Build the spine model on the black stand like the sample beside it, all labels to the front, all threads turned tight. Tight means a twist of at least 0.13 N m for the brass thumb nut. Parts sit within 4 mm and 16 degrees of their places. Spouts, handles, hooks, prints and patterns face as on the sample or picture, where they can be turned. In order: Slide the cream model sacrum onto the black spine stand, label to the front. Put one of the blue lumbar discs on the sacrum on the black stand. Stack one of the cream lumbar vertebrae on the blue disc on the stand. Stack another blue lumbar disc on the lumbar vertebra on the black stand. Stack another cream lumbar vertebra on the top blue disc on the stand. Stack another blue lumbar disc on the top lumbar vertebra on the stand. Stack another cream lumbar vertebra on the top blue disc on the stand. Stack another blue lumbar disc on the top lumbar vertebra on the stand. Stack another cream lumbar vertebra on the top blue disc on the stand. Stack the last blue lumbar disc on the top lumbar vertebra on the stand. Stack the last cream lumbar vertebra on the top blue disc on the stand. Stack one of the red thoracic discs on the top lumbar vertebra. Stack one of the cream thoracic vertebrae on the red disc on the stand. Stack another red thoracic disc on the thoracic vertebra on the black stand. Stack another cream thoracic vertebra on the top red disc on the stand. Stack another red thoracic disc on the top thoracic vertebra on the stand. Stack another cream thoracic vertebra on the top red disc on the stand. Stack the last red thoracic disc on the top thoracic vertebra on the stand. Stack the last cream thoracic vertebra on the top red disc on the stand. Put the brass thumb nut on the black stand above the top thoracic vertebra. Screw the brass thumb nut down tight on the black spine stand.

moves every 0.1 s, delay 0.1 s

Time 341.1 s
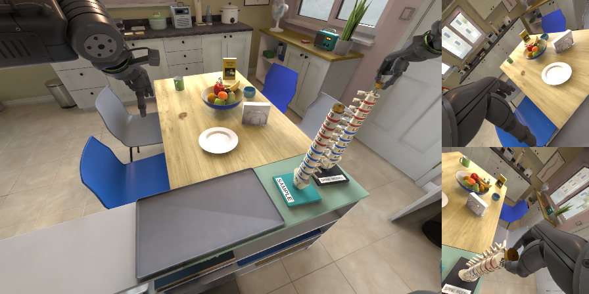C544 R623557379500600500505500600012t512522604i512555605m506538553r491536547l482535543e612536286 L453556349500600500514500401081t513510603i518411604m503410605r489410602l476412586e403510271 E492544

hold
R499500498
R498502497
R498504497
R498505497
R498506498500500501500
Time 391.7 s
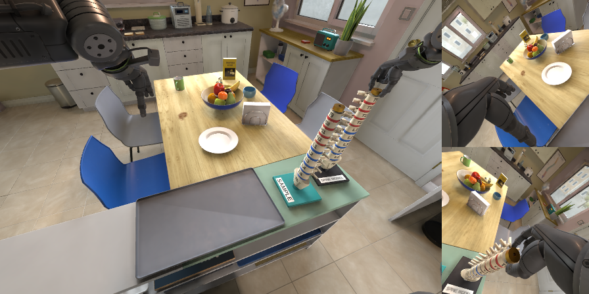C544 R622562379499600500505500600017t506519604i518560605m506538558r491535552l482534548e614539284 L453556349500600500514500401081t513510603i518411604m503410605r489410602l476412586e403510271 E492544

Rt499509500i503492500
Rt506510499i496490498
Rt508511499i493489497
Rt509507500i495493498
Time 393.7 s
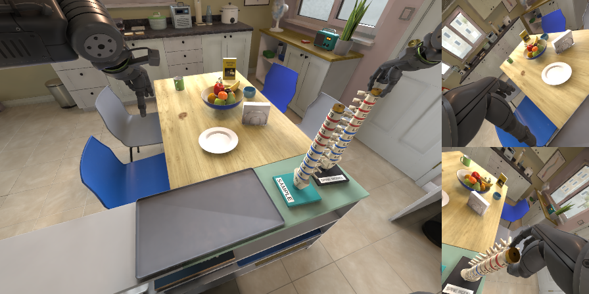C544 R622562379499600500505500600016t503520605i522559605m506538558r491535552l482534548e614539284 L453556349500600500514500401081t513510603i518411604m503410605r489410602l476412586e403510271 E492544

Rt503510499i498491498
Rt508511499i494489498
Rt509507500i494492498
Rt509506500
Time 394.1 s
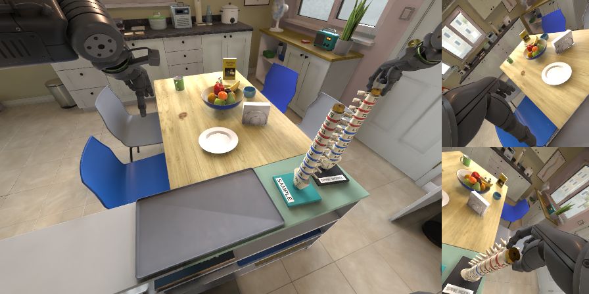C544 R622562379499600500505500600003t499528604i526551604m506538558r491535552l482534548e614539284 L453556349500600500514500401081t513510603i518411604m503410605r489410602l476412586e403510271 E492544

Rt509506499
Rt510506499i495493498
Rt511507498i494494497
Rt511507498i493494497
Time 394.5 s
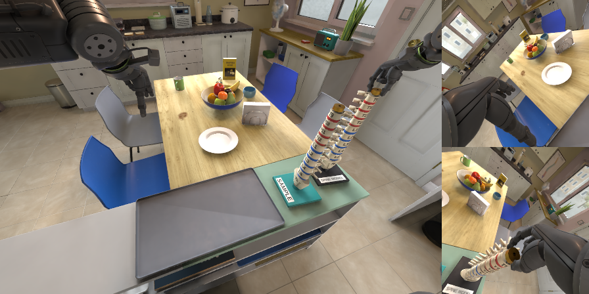C544 R622562379499600500505500600006t501526604i524552605m506538558r491535552l482534548e614539284 L453556349500600500514500401081t513510603i518411604m503410605r489410602l476412586e403510271 E492544

Rt511508498i493493497
Rt510509497i494491497
Rt509511497
Rt504500500i497500500
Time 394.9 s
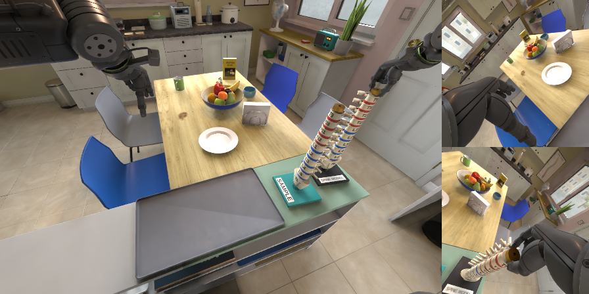C544 R622562379499600500505500600012t508522605i515556605m506538558r491535552l482534548e614539284 L453556349500600500514500401081t513510603i518411604m503410605r489410602l476412586e403510271 E492544

R499499498t502498500i499503500
Rt501497500i499504500
Rt498498499i502503499
Rt493500500i508500500
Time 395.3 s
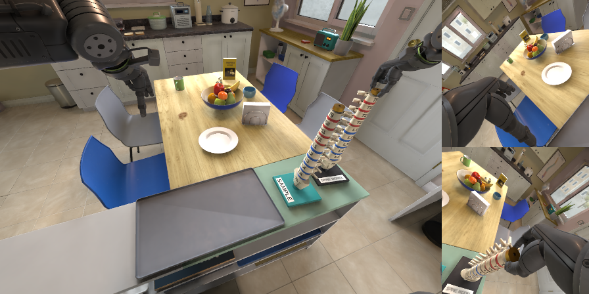C544 R622562379499600500505500600016t511520605i512559605m506538558r491535552l482534548e614539284 L453556349500600500514500401081t513510603i518411604m503410605r489410602l476412586e403510271 E492544

Rt488503500i513497500
Rt487507500i513493500
Rt492508500i508493500
Rt499509499i500491499
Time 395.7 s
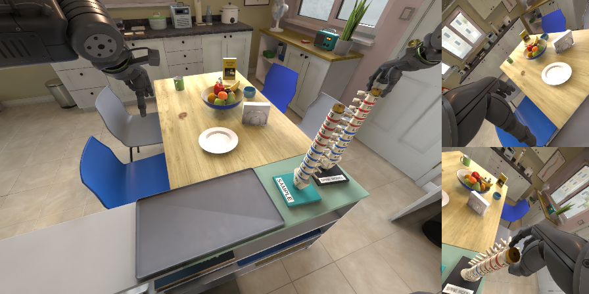C544 R622562379499600500505500600014t500521605i525557605m506538558r491535552l482534548e614539284 L453556349500600500514500401081t513510603i518411604m503410605r489410602l476412586e403510271 E492544

Rt507511499i495490498
Rt509511498i494489497
Rt509506500i494492498
Rt509506500i495493498
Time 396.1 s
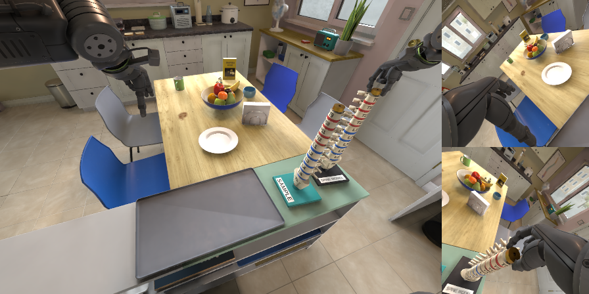C544 R622562379499600500505500600003t499528604i526551605m506538558r491535552l482534548e614539284 L453556349500600500514500401081t513510603i518411604m503410605r489410602l476412586e403510271 E492544

Rt510506499i494493497
Rt510506498i494493497
Rt511507498i494493497
Rt512508498i494492497
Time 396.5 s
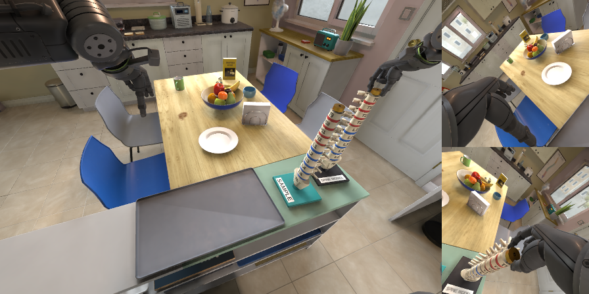C544 R622562379499600500505500600007t501526604i522553605m506538558r491535552l482534548e614539284 L453556349500600500514500401081t513510603i518411604m503410605r489410602l476412586e403510271 E492544

Rt512509498i494492497
Rt512510497
Ri497491497
Rt507508498i498493498
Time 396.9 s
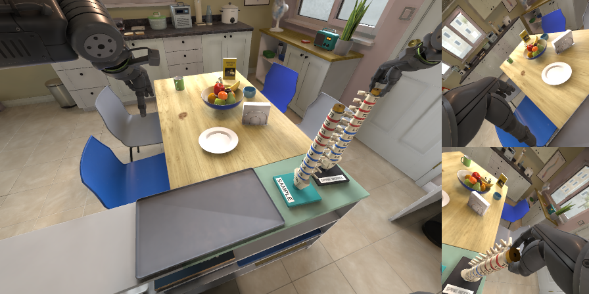C544 R622562379499600500505500600011t505523604i515555605m506538558r491535552l482534548e614539284 L453556349500600500514500401081t513510603i518411604m503410605r489410602l476412586e403510271 E492544

Rt506501499i498500499
Rt506496500i498505500
Ri499505500
hold
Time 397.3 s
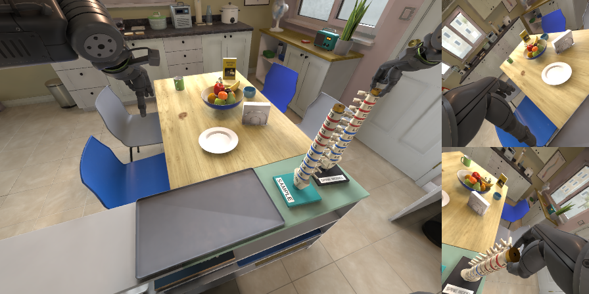C544 R622562379499600500505500600014t509521604i513558605m506538558r491535552l482534548e614539284 L453556349500600500514500401081t513510603i518411604m503410605r489410602l476412586e403510271 E492544

hold
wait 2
Rm500500502r500500501
Rm500499504r500499503l500500501
hold
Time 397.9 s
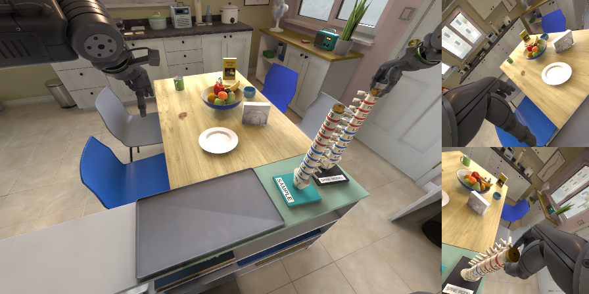C544 R622562379499600500505500600018t512518604i512561605m506537559r491535552l482534548e614539284 L453556349500600500514500401081t513510603i518411604m503410605r489410602l476412586e403510271 E492544

R499499499500501499500t500499500l500500501
R499498499501503499500r500500501
R499497499501505499500t500503500i500496500l500499501
Rl500499501
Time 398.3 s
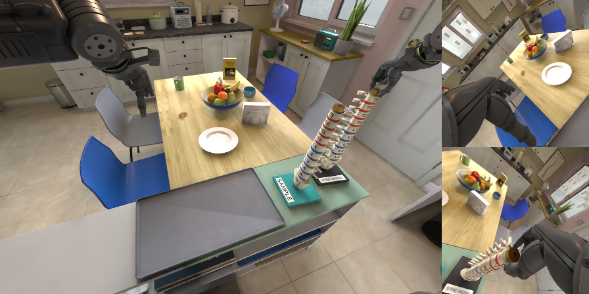C544 R622562379500600500506500600018t512518604i512561605m506536562r491534555l482534549e614539284 L453556349500600500514500401081t513510603i518411604m503410605r489410602l476412586e403510271 E492544

Ri500495500
R499499499t500503501i500495500
Rt500498500i500495500
Rt501504499i501495499
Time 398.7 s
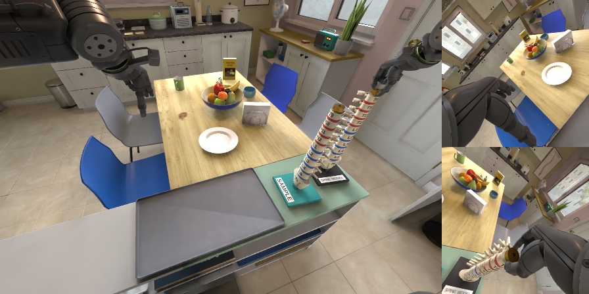C544 R622562379500600501510499600014t512520604i512557605m506536562r492534555l482533550e614539284 L453556349500600500514500401081t513510603i518411604m503410605r489410602l476412586e403510271 E492544

Rt502513497i502489497m500500498r500500498l501500498
Rt502520494i503483493m500500497
R499499498500501500500i503484494r500500497
R499499498500502500500t502520494i503482494m500500497l500500498
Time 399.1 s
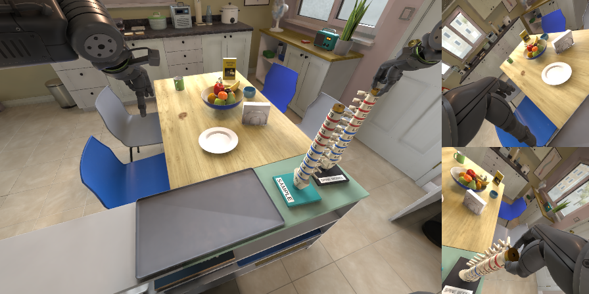C544 R622562379500600501510499600011t512522604i513555605m506537560r492534554l482533548e614539284 L453556349500600500514500401081t513510603i518411604m503410605r489410602l476412586e403510271 E492544

R498499498500505500500m500500497r500500498
R498499498500508500500r500500498l500500498
R498499499500512500500m500500497r500500498l501501498
R498499499500515500500
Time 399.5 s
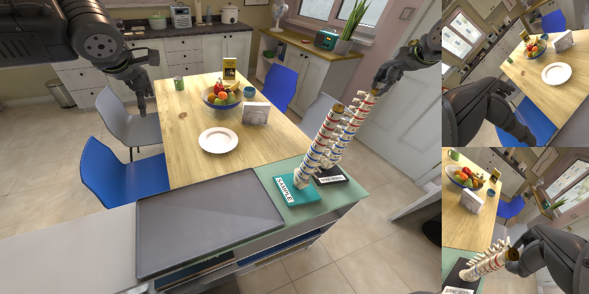C544 R622562379500600500515500599011t511522604i514555605m506537557r492534551l482533546e614539284 L453556349500600500514500401081t513510603i518411604m503410605r489410602l476412586e403510271 E492544

R498499499500518500500t504518494i502481493m500500498r500500498l500501498
R499499499500520500500
R499499499500521500500t507518494m500501498r500501498l500500498e496493504
R499499499500521500500
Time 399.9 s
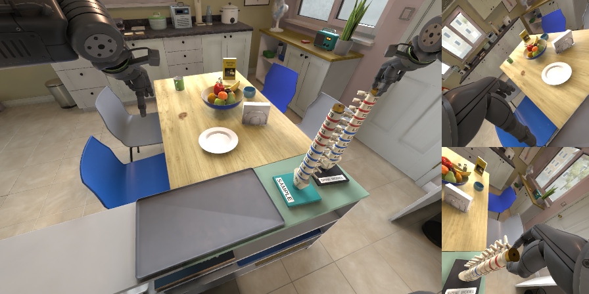C544 R622562379500600500534500594011t508522604i514555605m506537554r492534549l482534544e614538284 L453556349500600500514500401081t513510603i518411604m503410605r489410602l476412586e403510271 E492544

R499498499500518499500
Rt510519495i501482494r500501499l500501500
hold
R499499498500503500500
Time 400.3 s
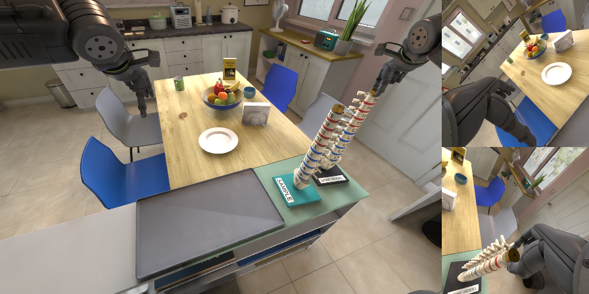C544 R622562379501600500550500587012t508522604i514554605m506538553r492535548l482535543e613537285 L453556349500600500514500401081t513510603i518411604m503410605r489410602l476412586e403510271 E492544

Rt512520494i501483494r499501499
hold
hold
R499499498500503500500t514520494
R499499498500506500500
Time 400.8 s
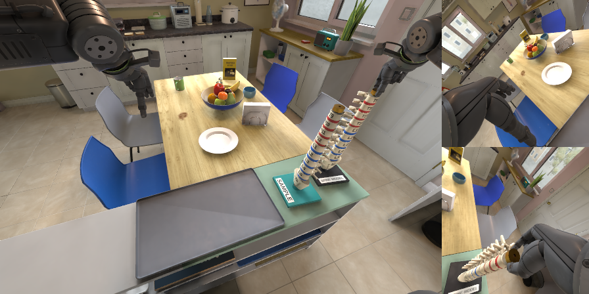C544 R622562379500600500551500586012t507522604i513554605m506538553r491536547l482535543e613537285 L453556349500600500514500401081t513510603i518411604m503410605r489410602l476412586e403510271 E492544

R499499498500506500500
Rt515521493i502484494
hold
hold
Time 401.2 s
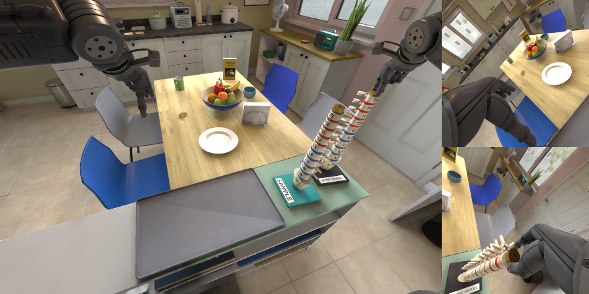C544 R622562379500600500554500584012t507522604i513555605m506538553r491536547l482535543e613537285 L453556349500600500514500401081t513510603i518411604m503410605r489410602l476412586e403510271 E492544

hold
hold
R497498500t510515496i501487496
R497497500t503505499i500496499
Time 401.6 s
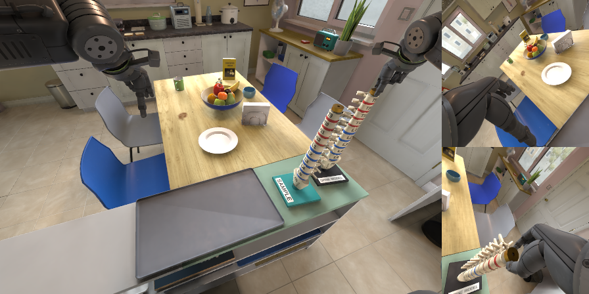C544 R622563379500600500555500584011t510522604i513555605m506538553r491536547l482535543e612537286 L453556349500600500514500401081t513510603i518411604m503410605r489410602l476412586e402510272 E492544

Rt499499500i500501500
R497495500t500499500
R498489499t501498500i501502500
R499482498t502498500i501502500
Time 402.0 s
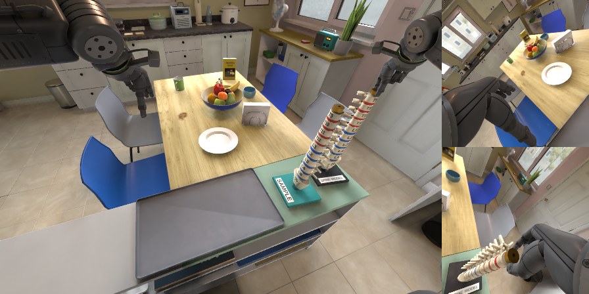C544 R622562379500600500555500583015t507520604i512557605m506538553r491536547l482535543e612536286 L453556349500600500514500401081t513510603i518411604m503410605r489410602l476412586e402510271 E492544

R502476491501498501500t502495500i500506500m500500501r500499501l500499501
R506474481501495502500t503490500i500511500m500499505r500499504l500500502e507492486
R514480466502490504500t503489500i500511500m500500505r500499503l500498504e520502469
R520487453503485505500m500500505r500499506l500499502e528511457
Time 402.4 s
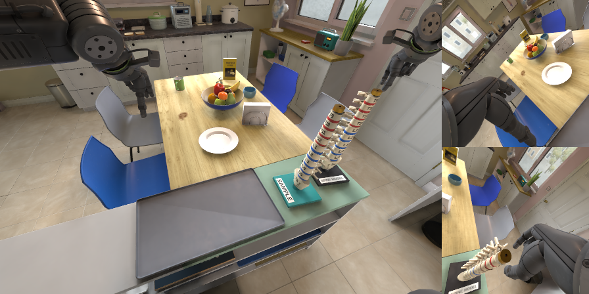C544 R623555376499600501553500585026t510513604i513566605m506537556r491535549l482535544e613535284 L453556349500600500514500401081t513510603i518411604m503410605r489410602l476412586e403510271 E492544

R524493444504482507500t502497500m500500505l501498503
R525496442503481508500r500499504l501499503
R520498451502484507500r500500502
R515498462501487505500
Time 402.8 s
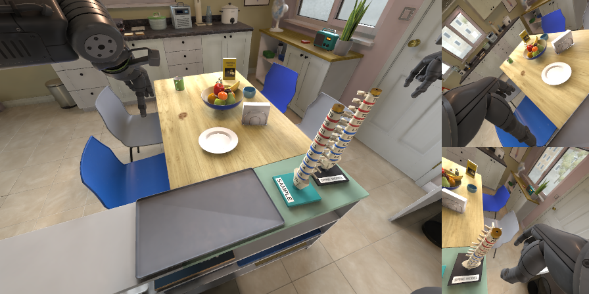C544 R630553361492600504537500593033t512508604i513570605m506537561r491534555l482532548e622539270 L453556349500600500514500401081t513510603i518411604m503410605r489410602l476412586e402510272 E492544

R511498471501490504500l500500501e508509479
R510498475501492503500m499500501e506503481 Le500502502
R509498478501493503500e505502484
R507499482501494503500e503502488
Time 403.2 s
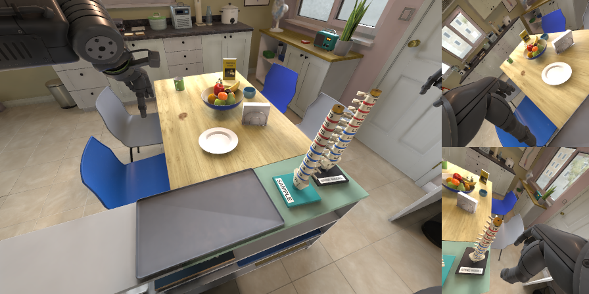C544 R634553351487599504526500597033t512508604i513570605m505537562r491534555l482532549e626544262 L453556349500600500514500401081t513510603i518411604m503410605r489410602l476412586e402510272 E492544

R505499488e501499491
hold
R500499497
hold
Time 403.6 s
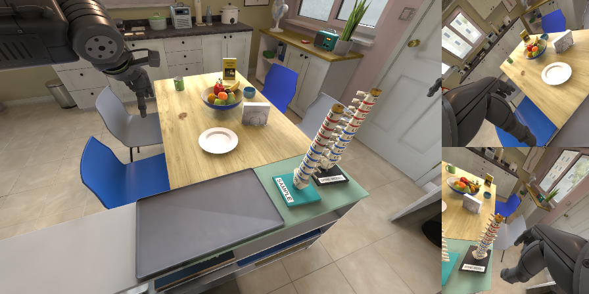C544 R636552348484599504522499598033t512508604i513570605m505537563r491534555l482532550e626544259 L453556349500600500514500401081t513510603i518411604m503410605r489410602l476412586e402511272 E492544

hold
hold
hold
hold
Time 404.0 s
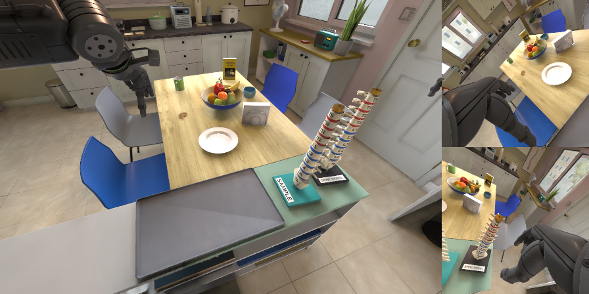C544 R636552348485599504522500598033t512508604i513570605m505537563r491534555l482532550e626544259 L453556349500600500514500401081t513510603i518411604m503410605r489410602l476412586e402511272 E492544

hold
hold
hold
hold
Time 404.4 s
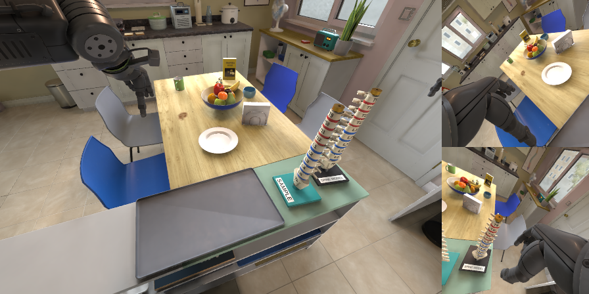C544 R636552348485599504522500598033t512508604i513570605m505537563r491534555l482532550e626544259 L453556349500600500514500401081t513510603i518411604m503410605r489410602l476412586e402511272 E492544

hold
hold
hold
hold
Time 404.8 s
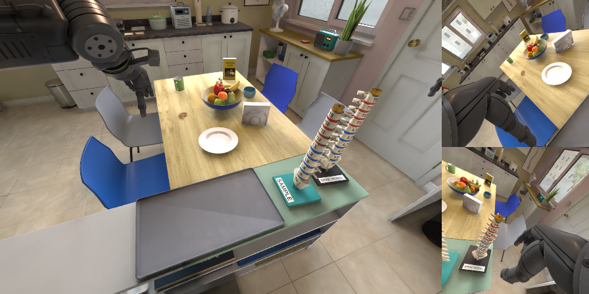C544 R636552348485599504522500598033t512508604i513570605m505537563r491534555l482532550e626544259 L453556349500600500514500401081t513510603i518411604m503410605r489410602l476412586e402511272 E492544

done
